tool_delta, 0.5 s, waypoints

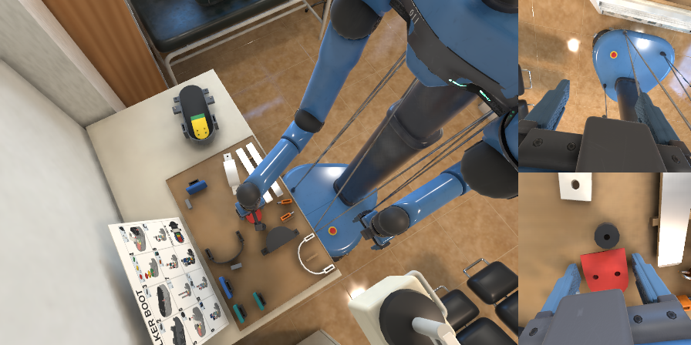R -41 1103 244, 0 100 0, 86 0 50, 74. L 353 1017 148, 0 100 0, -50 0 87, 94. Base. Camera 1121, -1 94 34, 100 1 0

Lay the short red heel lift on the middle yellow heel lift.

R500500500500500500452 L500500500 B500500500
